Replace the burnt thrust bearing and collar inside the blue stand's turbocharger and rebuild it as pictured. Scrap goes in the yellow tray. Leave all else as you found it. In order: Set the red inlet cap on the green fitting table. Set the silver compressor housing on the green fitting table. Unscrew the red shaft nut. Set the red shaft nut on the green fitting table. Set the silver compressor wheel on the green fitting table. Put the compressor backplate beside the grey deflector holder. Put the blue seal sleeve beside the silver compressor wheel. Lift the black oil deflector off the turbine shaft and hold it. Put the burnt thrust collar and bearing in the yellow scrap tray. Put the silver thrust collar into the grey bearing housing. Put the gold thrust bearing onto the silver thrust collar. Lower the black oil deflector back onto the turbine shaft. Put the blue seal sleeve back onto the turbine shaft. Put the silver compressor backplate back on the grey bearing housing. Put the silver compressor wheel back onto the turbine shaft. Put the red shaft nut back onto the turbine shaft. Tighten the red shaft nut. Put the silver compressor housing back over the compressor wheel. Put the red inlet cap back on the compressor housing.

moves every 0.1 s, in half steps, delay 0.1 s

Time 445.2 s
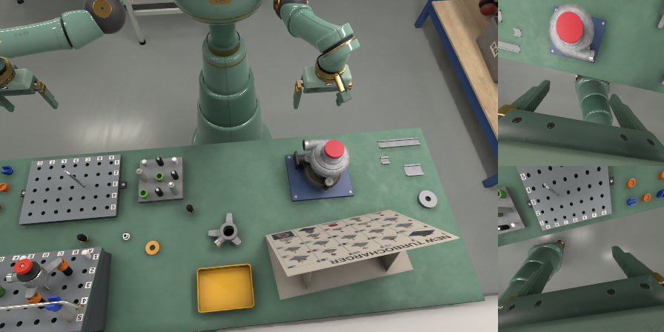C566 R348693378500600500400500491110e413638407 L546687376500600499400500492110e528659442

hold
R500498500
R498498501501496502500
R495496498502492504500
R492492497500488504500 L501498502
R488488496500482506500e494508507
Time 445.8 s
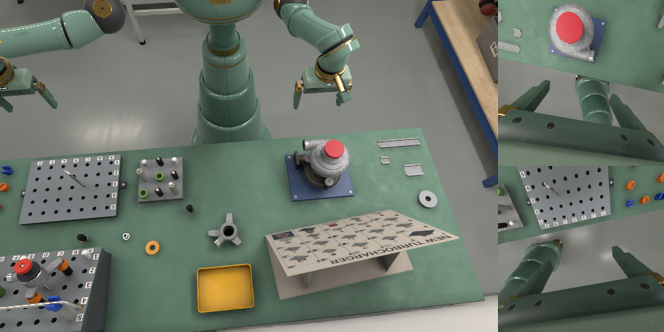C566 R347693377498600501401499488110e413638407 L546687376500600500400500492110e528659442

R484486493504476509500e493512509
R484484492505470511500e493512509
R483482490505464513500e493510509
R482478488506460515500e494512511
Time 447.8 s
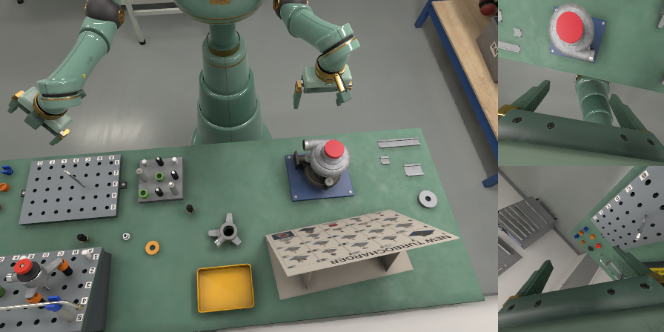C566 R357689358427568502564569467110e402656428 L546687376500600500400500492110e528659442

R553328366496418595500e504498494
R571264354463428600500e501490482
R588252379446434594500e486490486
R596276417440432590500e458490502
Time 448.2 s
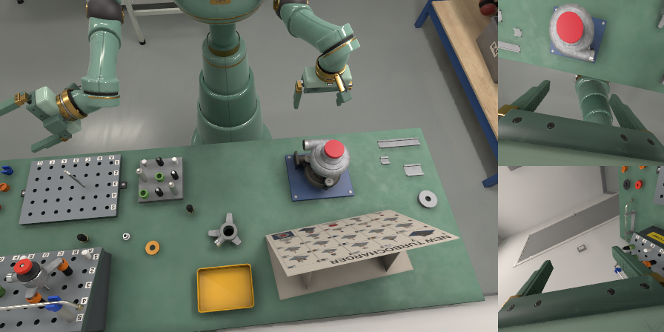C566 R370652332412508454516598487110e403656428 L547687376500600500400500492110e528659442

R595332452446426583500e424490521
R591404480461420573500e402486536
R592470492481416560500e395480544
R598524503505412554500e394470546
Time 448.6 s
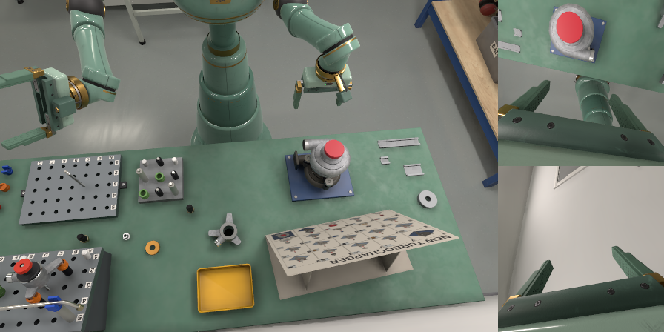C566 R390623323459449424480586453110e390654431 L546687376500600499400500492110e528659442

R597576514525414550500e396460547
R580620532545420546500e401450548
R554658547563432543500e406442545
R520682559579448543500e413432536
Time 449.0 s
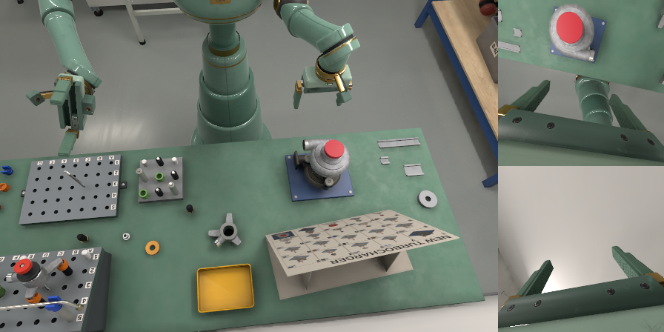C566 R409642327527466410477588460110e369647441 L546687376500600500400500492110e528659442

R488666548579466545500e428426515
R472604511565484547500e452428479
R477530466544494544500e478438451
R489484448529494540500e493444440
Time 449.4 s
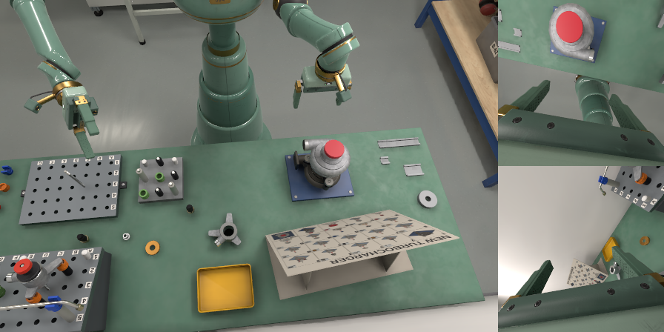C566 R408671333547524415452588498110e355634443 L546687377500600499400500492110e528659442

R488464451524494538500e498444442
R485456463522490537500
R481454475521490535500
R475450482520490533500e499442461
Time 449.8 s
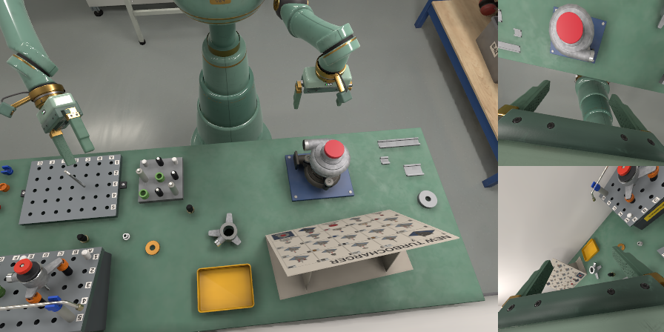C566 R405664323541550424429570508110e355622432 L546687376500600499400500492110e528659442

R472448490521488530500e499442466
R471442497521488530500e497438473
R470442506519488529500e498444479
R466438512518488527500e498442484
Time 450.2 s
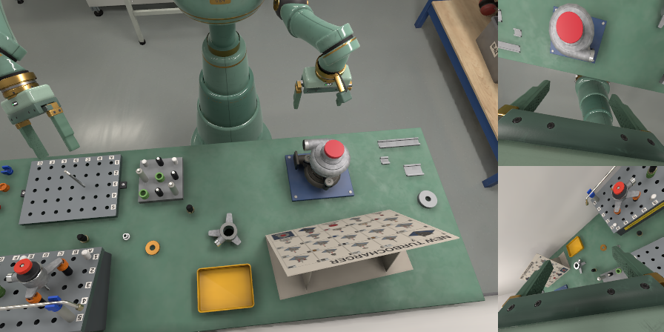C566 R399653321533569435415551510110e354610425 L546687376500600500400500492110e528659442

R464438517519486525500e497442488
R465438521518486523500e499450492
R470442527517486521500e498450494
R476452536519488520500e498452496
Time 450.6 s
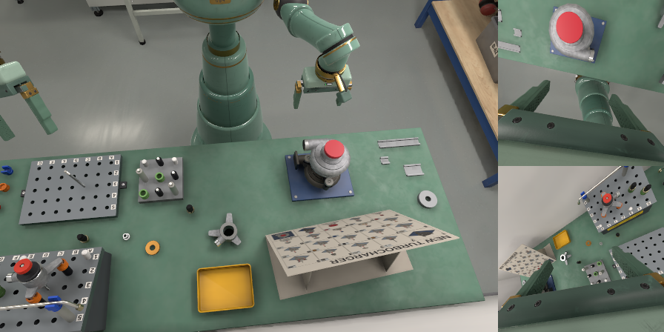C566 R391640325525581448406533507110e353598423 L546687376500600499400500492110e528659442

R482464544523488519500e500460496
R490476550527486517500e503462497 Le504498500
R494486554528486516500e505466496
R495490556530488514500e507464495
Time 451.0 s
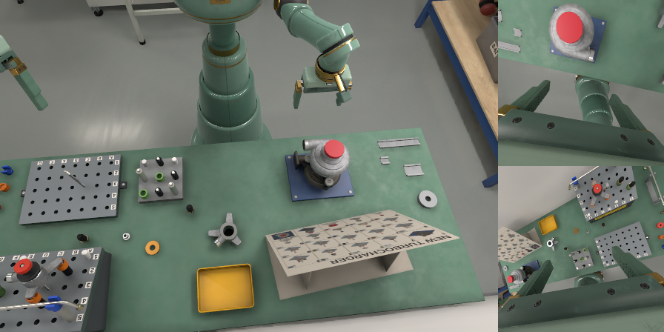C566 R388633335518592464402520502110e353589423 L546687377500600500400500492110e528659442

R492492555528490515500e504470498
R489492552526490515500e506472498
R489490548525492513500e506474498
R489492541522492511500e506478498
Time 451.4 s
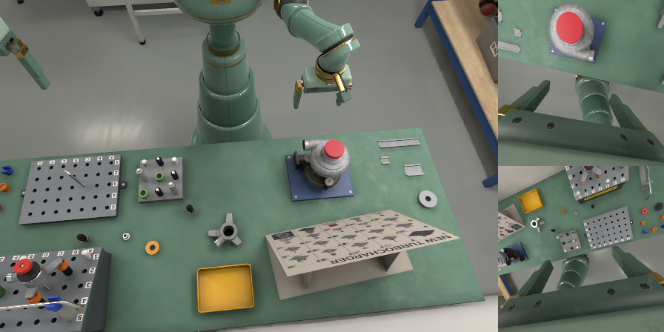C566 R385631346509598483400509497110e353582423 L546687377500600500400500492110e528659442

R491490536517492510500e504482498
R491492530515494509500e503484501
R491492525512496508500e503484501
R491494521509498507500
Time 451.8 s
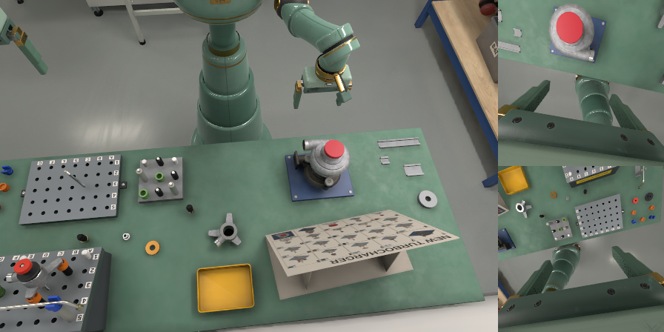C566 R383629353503600496400503493110e354578423 L546687376500600499400500492110e529659442

R495494515506498504500
R497496508505498502500
R498498505
hold
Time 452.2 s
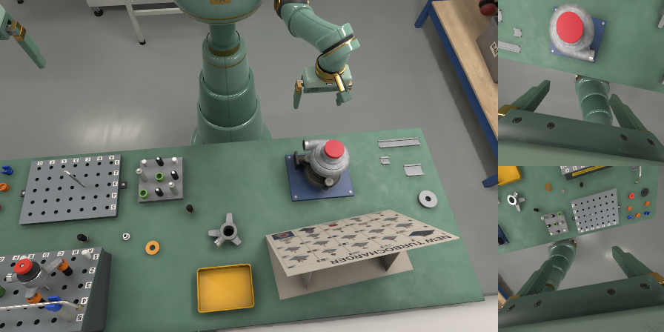C566 R382628356500600500400500491110e354577423 L546687376500600499400500492110e529659442

hold
L481470469490504502462
L461442436480510504500
L449426424476512505500
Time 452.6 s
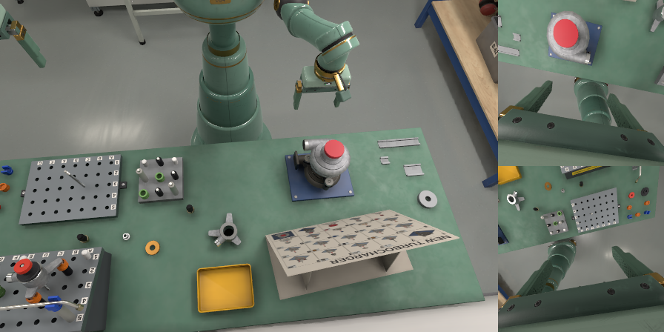C566 R382628356500600500400500491110e354577423 L544683372499600495400498494086e528658441

L445424430476514505500
L441420436476514505500
L438418444476514505500
L434418451479516507500
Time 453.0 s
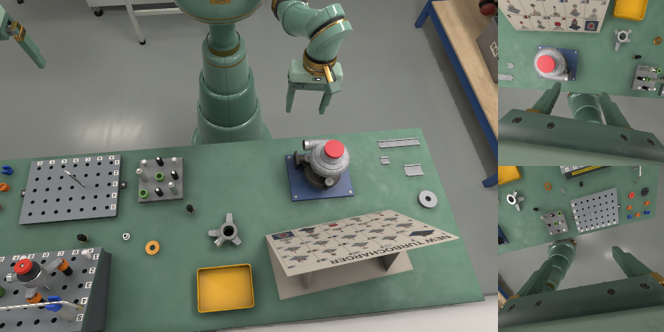C566 R382628356500600500400500491110e354577423 L532667357494597478400495504072e526652432

L430418457481518506500e480466467
L427418465484518504500e484464467
L425418475486518504500e493464468
L419418488489520505500e491464469
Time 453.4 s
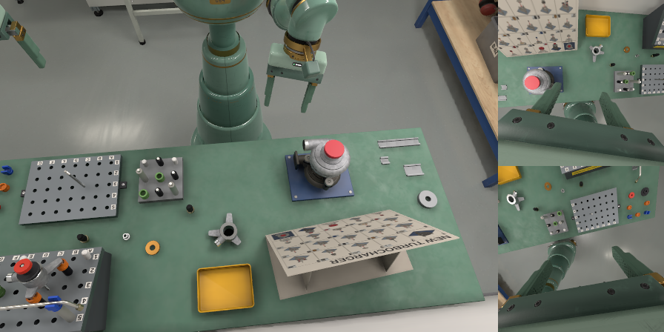C566 R382628356500600500400500491110e354577423 L516649349487594467402493518072e522644424

L420420496493520503500e502462469
L440438507499514498500e577460457
L468468522508504494500e626456454
L489488531517500495500e610450463
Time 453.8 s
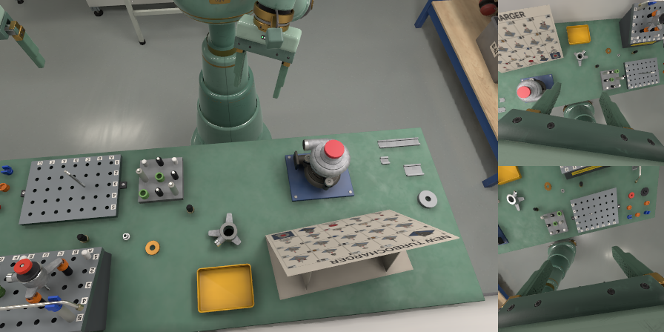C566 R381628356500600500400500491110e354577423 L501635349484593465405495529072e527636416

L489484531518500497500e573440468
L484478528516500496500e553436472
L498484531518492492500e559428476
R498500501 L525492533523482493500e572420481
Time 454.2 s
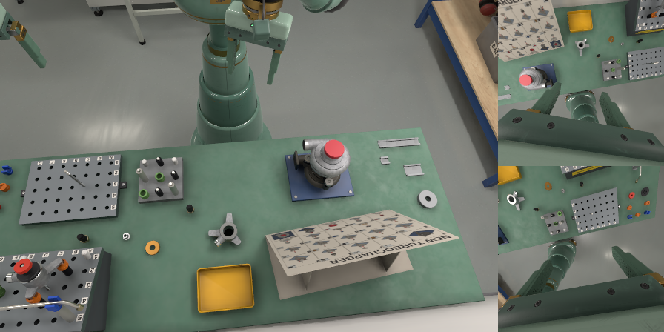C566 R382628356500600500400500491110e354577423 L498631355489596476404496528072e544624409

L547496530526472494500e576418490
L556496526524468495500e571422499
L556494525522466495500e562426504
L554492521520466496500e556432509
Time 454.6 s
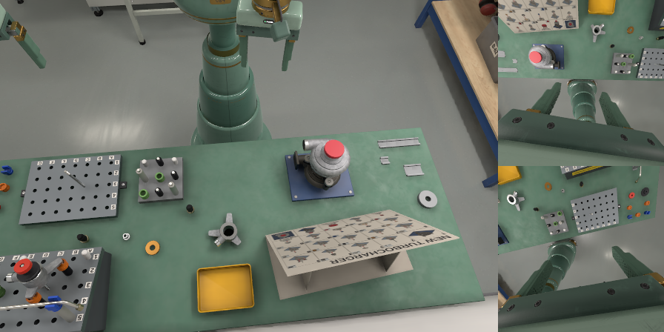C566 R382628356500600500400500491110e354577423 L507631361498600491400499508072e559607407

L538492514514474498500e538448508
L523494508509484501500e519474505
L510498504
hold
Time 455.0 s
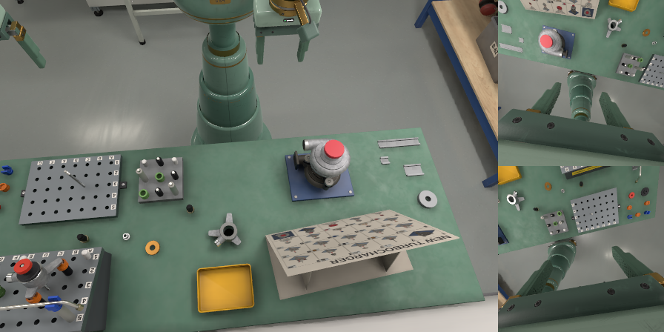C566 R382628356500600500400500491110e354577423 L514629363500600500400500491072e567597408

hold
hold
B501499502
B504498507
B508496513
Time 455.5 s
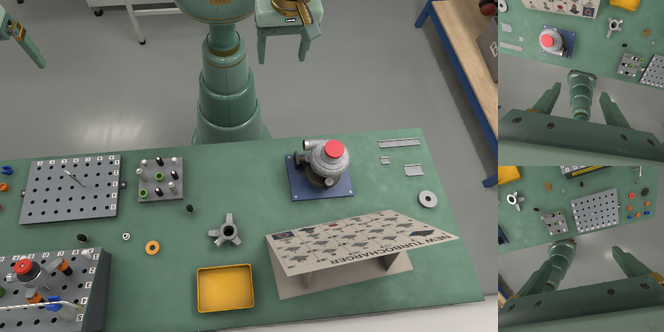C566 R382628355500600500400500491110e354577423 L515629363500600500400500491072e567597408

L501500497 B511494520
B514492526
B517491531
B520490536
